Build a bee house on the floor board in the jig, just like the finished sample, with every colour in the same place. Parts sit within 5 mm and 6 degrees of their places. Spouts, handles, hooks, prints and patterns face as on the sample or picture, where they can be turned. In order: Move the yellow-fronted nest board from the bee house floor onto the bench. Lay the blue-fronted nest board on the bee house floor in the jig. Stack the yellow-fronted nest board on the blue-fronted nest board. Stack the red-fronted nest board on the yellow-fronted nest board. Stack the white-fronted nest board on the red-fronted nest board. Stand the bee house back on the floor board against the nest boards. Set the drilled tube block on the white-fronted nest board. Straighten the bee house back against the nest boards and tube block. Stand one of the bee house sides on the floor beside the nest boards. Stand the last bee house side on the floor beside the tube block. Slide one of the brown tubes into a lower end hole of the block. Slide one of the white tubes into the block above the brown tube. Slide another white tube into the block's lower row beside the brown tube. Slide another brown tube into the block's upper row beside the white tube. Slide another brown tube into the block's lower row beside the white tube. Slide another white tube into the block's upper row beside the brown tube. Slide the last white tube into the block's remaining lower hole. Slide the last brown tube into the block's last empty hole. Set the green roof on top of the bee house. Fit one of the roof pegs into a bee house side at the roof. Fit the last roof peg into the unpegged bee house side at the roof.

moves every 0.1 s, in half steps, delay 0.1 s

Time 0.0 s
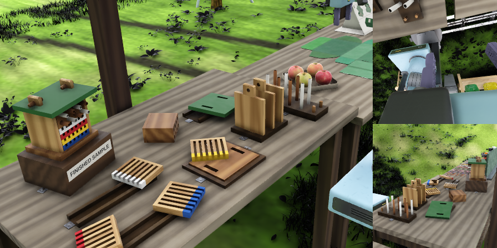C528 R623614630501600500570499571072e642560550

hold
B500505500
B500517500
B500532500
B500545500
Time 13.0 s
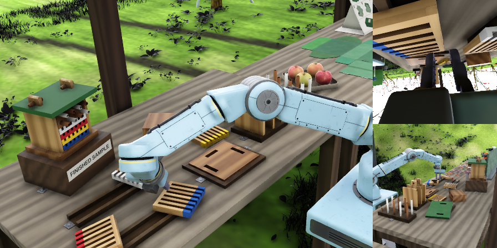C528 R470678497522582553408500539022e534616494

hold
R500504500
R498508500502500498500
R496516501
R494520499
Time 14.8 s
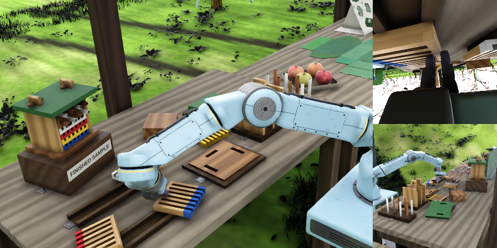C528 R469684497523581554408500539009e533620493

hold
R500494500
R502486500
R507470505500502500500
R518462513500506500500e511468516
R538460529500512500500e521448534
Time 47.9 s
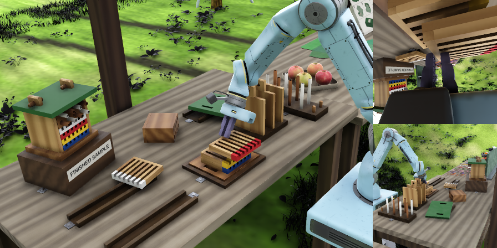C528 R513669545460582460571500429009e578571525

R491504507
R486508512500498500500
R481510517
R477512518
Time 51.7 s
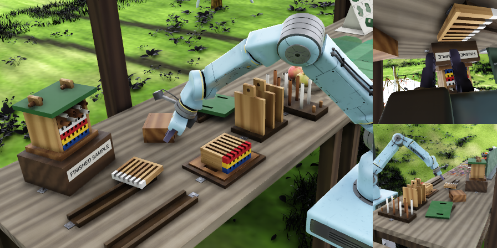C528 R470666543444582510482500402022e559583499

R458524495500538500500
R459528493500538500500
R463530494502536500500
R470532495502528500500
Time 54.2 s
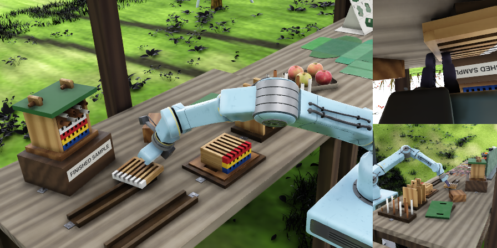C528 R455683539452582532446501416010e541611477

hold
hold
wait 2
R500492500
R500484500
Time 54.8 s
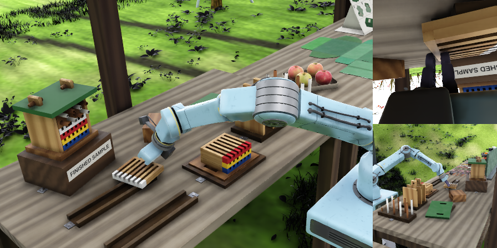C528 R456683539452582532446501416009e541611477

R502472500500496502500
R504464499500492502500
R510462500500482500500
R517468497500472500500
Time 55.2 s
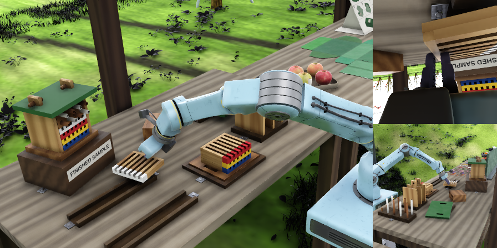C528 R456677539450581529450501413009e543607478

R523472498498468500500
R525472496498464500500
R529472497498464500500
R535472498500462500500
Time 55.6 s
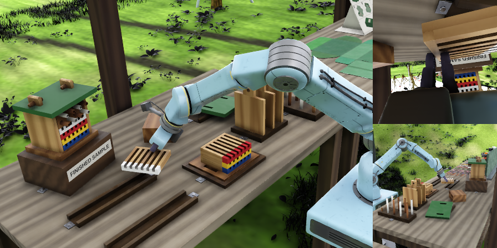C528 R461671538445582516473501404009e549594488

R539474497500462500500
R543476499500464500500
R549476500498464500500
R555480499498464500500
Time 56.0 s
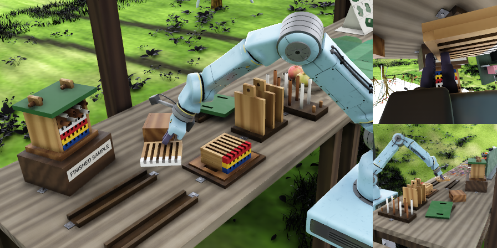C528 R472665538442582498504501400009e561580504

R562484503498464500500
R566488503500462500500
R570492506500462500500
R574496509498464500500
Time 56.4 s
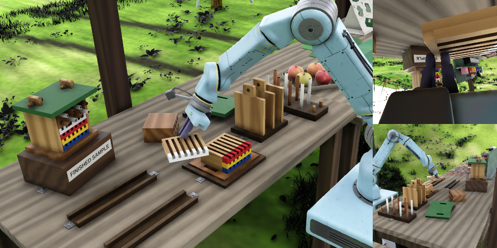C528 R484662539444582484529501404009e569575511

R578498509498464498500
R579500512500464498500
R579502512500464500500
R575504513498464500500
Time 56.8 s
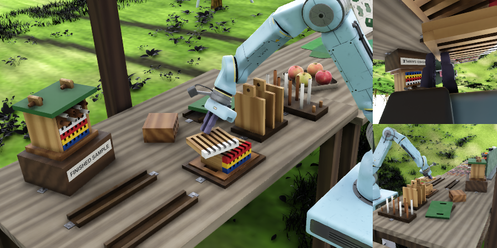C528 R501662541451582470554501416009e578570518

R560508514498470498500
R542512513498478498500
R523514510500486498500
R509512508
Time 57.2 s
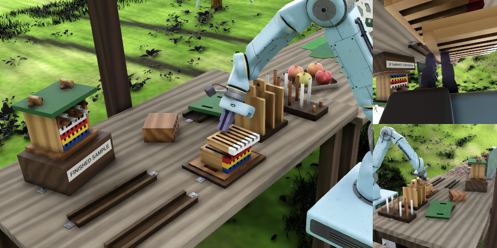C528 R513663544458582460570500428009e582569523

hold
hold
hold
R497502504500498500500
R493504507
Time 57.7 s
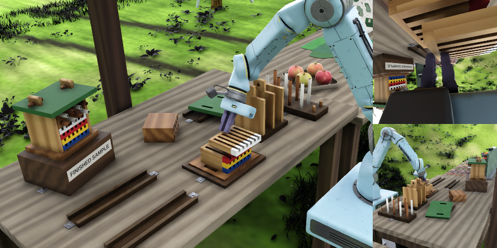C528 R513665544459582460571500429009e581569524

R485508514
R479510517
R476512520500498500500
R476512520
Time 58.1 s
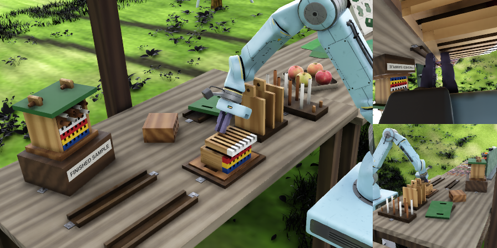C528 R510667548460582460571500430009e578571526

R484512513
R491512507
R497508504
R500504502
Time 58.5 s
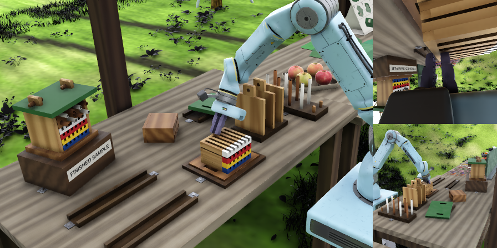C528 R507669550460582459572501430009e574574529

hold
R500500500
hold
R500500500
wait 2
R500500500500500500510
R500498500500500500505
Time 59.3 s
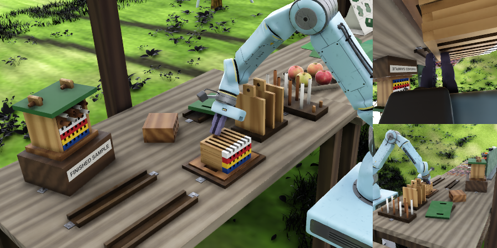C528 R507670550460582459572501430010e573575529

hold
hold
hold
hold
R500494500
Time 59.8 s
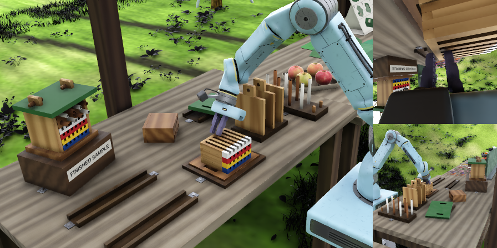C528 R507669550460582459572501430014e573574529

R500486500500498500500
R503470505500494500500
R507458509500488500509
R512452514500476500500
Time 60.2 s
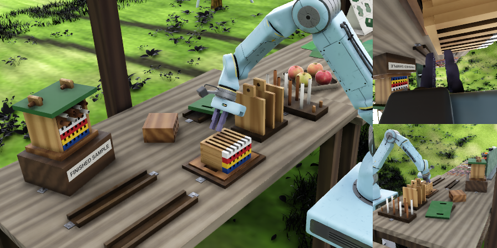C528 R507665551461582458574501433014e575573529

R517452519500468500500
R522456526502464500500
R526458527502462498500
R527460529502462498500
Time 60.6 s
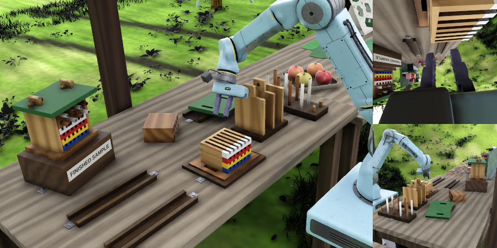C528 R511655556473583451588501453023e578572532

R531460532502462500500
R537462535502460500500
R538462537502460500500
R540466539502462498500
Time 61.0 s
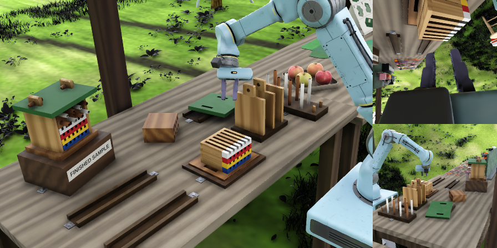C528 R519646563488584447598501480023e580573537

R546468540502462498500
R549470545502462500500
R550474549502462500500
R552478553502460500500
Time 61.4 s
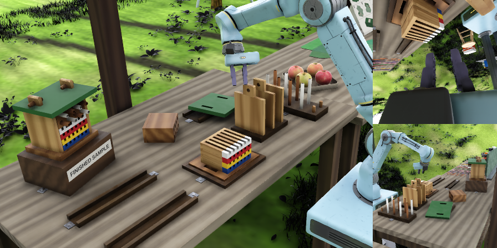C528 R529639572504585447600501509023e583574542

R555482556502460500500
R559486561502460500500
R558494565502462500500
R558508567502462500500
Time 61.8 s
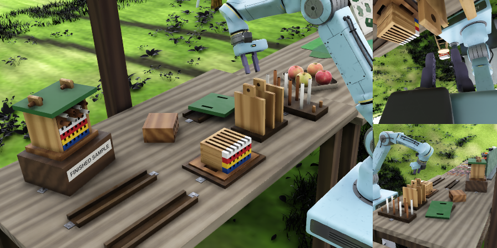C528 R542635585519586452593501538023e585576549

R558522567502462500500
R550538563502462502500
R545554558502466502500
R533560544502474500500
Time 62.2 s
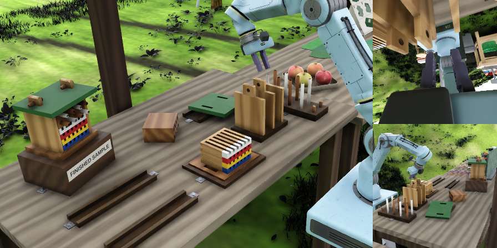C528 R553641600531586460578501562023e587579556

R520556526502482500500
R508542512502490500500
R501524504
R500510500
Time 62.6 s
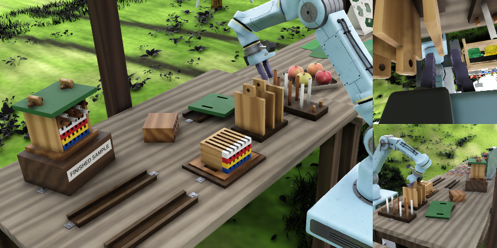C528 R557652605535587464571500571023e587582561

hold
hold
hold
R498504502
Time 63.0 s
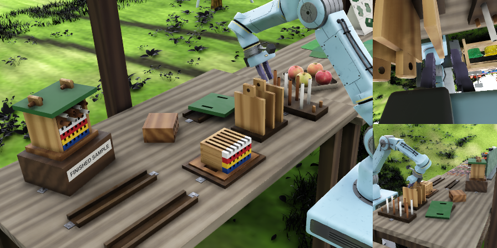C528 R557652605535587465571500571023e587582561

R498508502500498498500
R496518501
R498524500
R500526500
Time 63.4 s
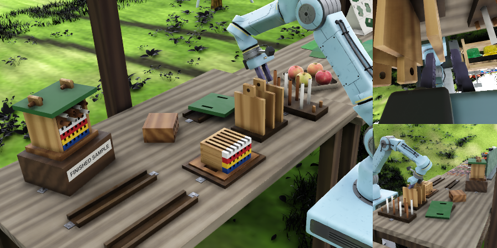C528 R557655605536586465570499571023e586583562

R500526500
R500520500
R500512500
hold
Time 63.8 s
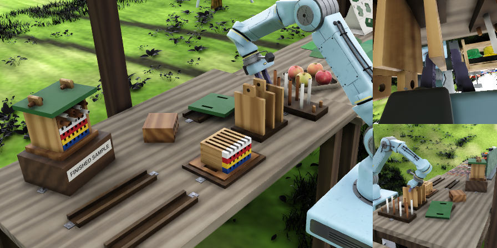C528 R557660605536586465570500571023e585584563

R500502500
R500500500502500500477
hold
hold
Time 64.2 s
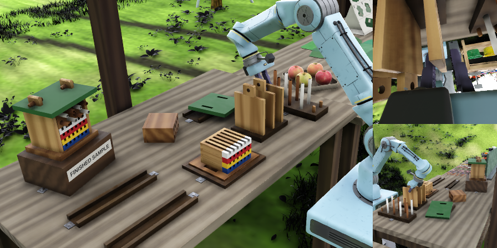C528 R557660605536587466570499571014e585584563

hold
hold
hold
hold
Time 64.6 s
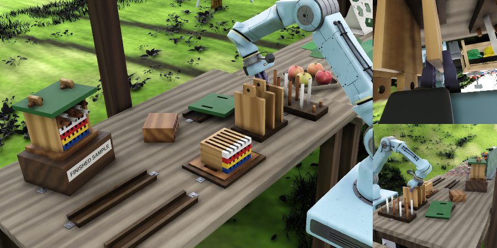C528 R557660605536587466570499571011e585584563

hold
R500496500
R500488500
R500472500
R498462502500496500500
R488460508498490500500
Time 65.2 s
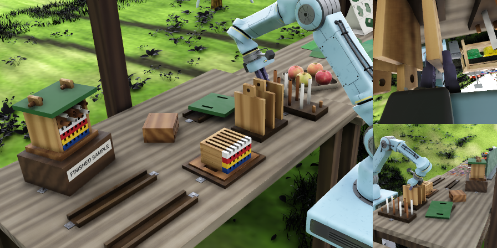C528 R557656605536587466570499572011e585583562

R479462517498482500500
R471472527500472500500
R462482532500464500500
R456488531500462500500
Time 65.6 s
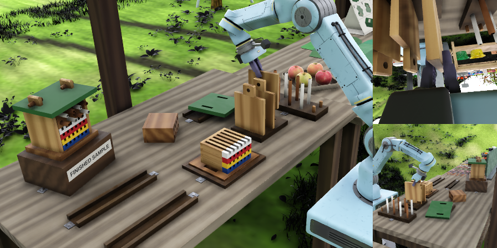C528 R552649609542586472557499582011e583585562

R451488526500462500500
R450486520500462500500
R445486515500462500500
R442488508500462500500
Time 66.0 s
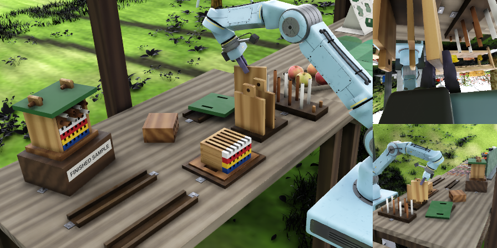C528 R541646615548586485531500595011e574592564

R439488500500460502500
R437490489500462502500
R437490479500462500500
R436494469500462500500
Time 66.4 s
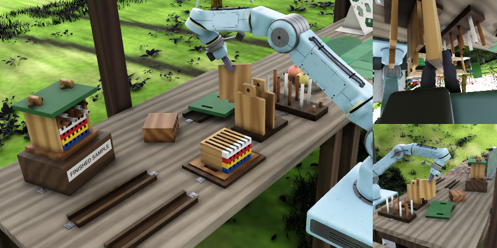C528 R527643614550587499502500600011e565598562

R438496459500462500500
R440498445502462500500
R442500435502462500500
R446502424500462502500
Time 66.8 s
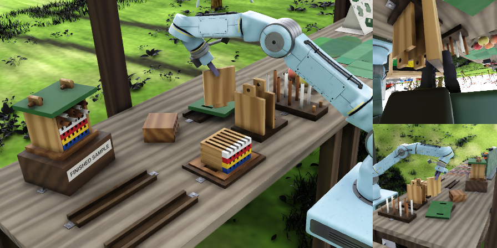C528 R513643603548586514472499596011e559599555

R451508417498464502500
R455512405500464500500
R463514398500466500500
R469516395500470500500
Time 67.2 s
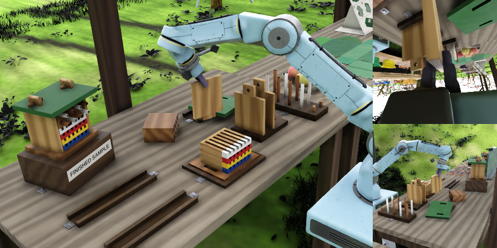C528 R502645582542586528445500583011e558591541

R477518395500474500500
R485522398500478500500
R493524412500482500500
R501526433498488500500
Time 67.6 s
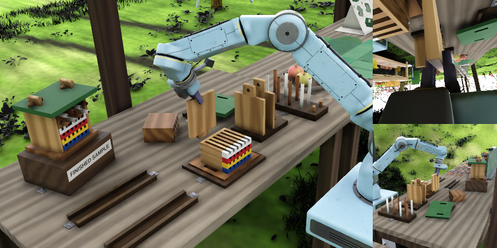C528 R498649563537586534432500574011e558587533

R508524455498494500500
R510518477
R506512489
hold
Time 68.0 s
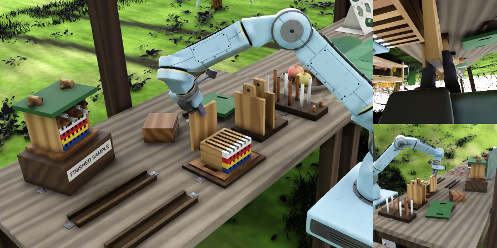C528 R499654554535587535429500570011e559585530

hold
hold
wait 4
R504500499
R507500495
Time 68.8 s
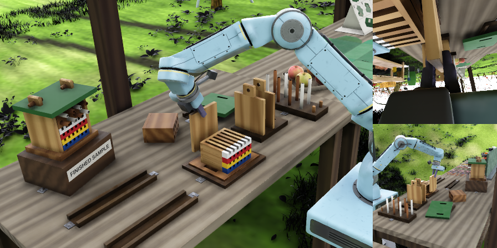C528 R500654554535587535429500570011e559585530

R510500488
R515502484
R517504483
R517506485
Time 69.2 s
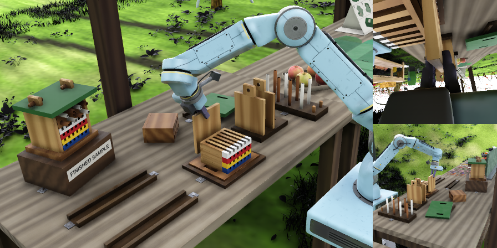C528 R502655551535587535429500570011e561583529

R508506489
R503508494e501500506
R500512498e499504508
R502512500e497504506
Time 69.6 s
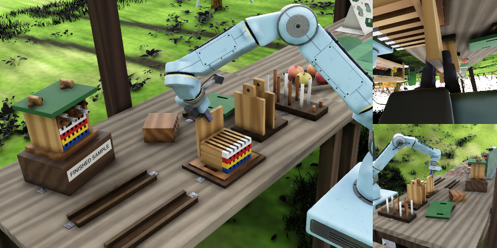C528 R504657549535587535429500570011e562582529

R500514500
R500518500
R502522502
R502524502
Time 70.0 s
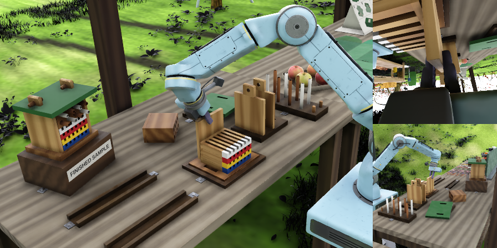C528 R504658549535587536429500570011e562583530

R502526502
R502524502
R502524502
R501524504
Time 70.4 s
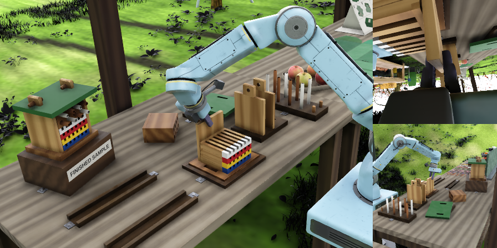C528 R504660549535587536429499570011e561583530

R501522504
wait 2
R501516504
R501514504
R501508504
R502504502
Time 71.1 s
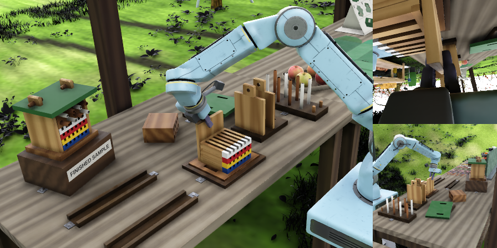C528 R504661549535587536429500570011e561584530

R502502502
R504500503500500500512
hold
hold
